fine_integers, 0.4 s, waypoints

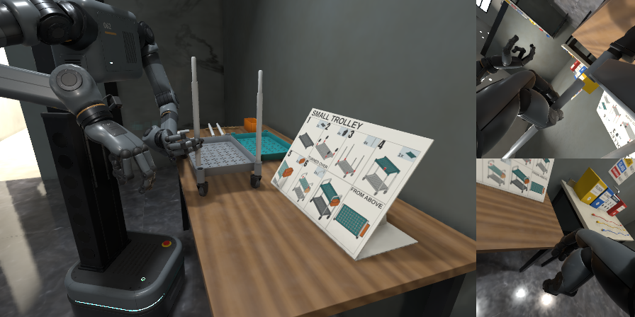R 396 -449 173, -1 0 -100, 97 -26 -1, 50, tips 17 13 123, 27 80 125, 6 80 125, -13 40 66. L 455 -190 186, 98 0 22, -1 100 3, 6, tips 17 -36 123, 24 -57 125, 6 -60 124, -14 -43 56. Base. Camera 707 -908 413, -17 92 -35, 98 18 0
39632,-44917,17325,-24893,-19063,130,5007,1652,1333,12343,2652,7957,12492,560,8024,12459,-1311,4020,6634,45497,-19005,18615,185,13483,258,639,1672,-3571,12266,2441,-5715,12454,560,-6004,12393,-1354,-4253,5610,0,0,0

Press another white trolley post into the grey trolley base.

39586,-44890,17369,-24893,-19065,126,5001,1648,1292,12341,2639,7965,12490,560,8009,12499,-1337,4085,6560,45511,-18987,18448,211,13513,235,0,1968,-5759,11366,2340,-4312,11852,560,-4803,11794,-1339,-4223,5632,0,0,-3
